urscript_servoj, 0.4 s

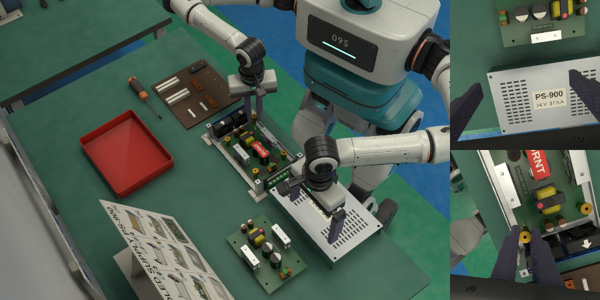R joints 98 48 -96 134 -86 86 -141, 312 -159 77, 0 0 -100, 73 -68 0, 16. L joints 112 34 -105 84 -72 90 -148, 519 191 167, 0 0 -100, -26 -97 0, 128. Torso joints 301. Base. Camera 1035 475 1267, -40 -43 -81, -65 75 -8
servoj([1.7126, 0.8333, -1.6784, 2.3423, -1.5050, 1.4980, -2.4594]) # right
rq_move(222) # right
servoj([1.9527, 0.5933, -1.8313, 1.4593, -1.2563, 1.5673, -2.5769]) # left
rq_move(0) # left
set_torso([0.301])
set_base([0.000, 0.000, 0.0000])

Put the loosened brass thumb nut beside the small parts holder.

servoj([1.7771, 0.9393, -1.6204, 2.1871, -1.3987, 1.5945, -2.4573]) # right
rq_move(255) # right
